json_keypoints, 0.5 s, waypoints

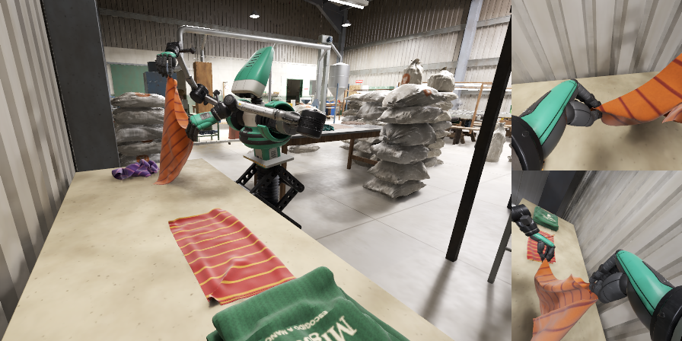R 489 -88 1352, 18 29 -94, 47 81 35, 0, tips 15 36 123, 21 47 125, 4 45 124, -13 47 122, -28 49 110. L 464 158 1098, 20 -57 -80, -98 -16 -13, 0, tips 12 -42 124, 21 -49 125, 6 -50 126, -13 -46 122, -28 -49 109. Base. Camera 755 1227 1268, -47 -83 -29, -87 49 1
{"right": {"points": [467.0, -122.9, 1464.6, 483.9, -95.7, 1348.5, 493.4, -79.5, 1355.4], "thumb": [15.2, 35.9, 122.8], "index": [21.2, 47.3, 124.7], "middle": [3.6, 44.6, 124.0], "ring": [-12.7, 46.5, 121.8], "little": [-27.6, 49.2, 109.5]}, "left": {"points": [439.8, 226.9, 1193.5, 454.2, 156.6, 1096.8, 473.7, 159.9, 1099.4], "thumb": [11.9, -41.8, 124.2], "index": [21.1, -48.5, 125.1], "middle": [5.5, -50.2, 126.3], "ring": [-12.6, -46.5, 121.9], "little": [-27.5, -48.6, 109.0]}, "base": [0.0, 0.0, 0.000]}

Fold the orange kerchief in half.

{"right": {"points": [439.3, -119.7, 1452.4, 460.5, -94.8, 1336.5, 472.3, -80.3, 1343.5], "thumb": [19.6, 66.6, 107.2], "index": [18.3, 27.0, 114.2], "middle": [5.2, 35.5, 119.0], "ring": [-12.7, 47.4, 121.8], "little": [-27.5, 49.6, 109.5]}, "left": {"points": [425.5, 268.1, 1256.4, 440.4, 210.3, 1151.8, 460.0, 212.4, 1155.4], "thumb": [20.2, -80.1, 102.4], "index": [18.6, -27.0, 113.7], "middle": [4.7, -37.3, 119.4], "ring": [-12.6, -46.4, 121.9], "little": [-27.0, -49.0, 108.9]}, "base": [0.0, -0.2, 0.000]}
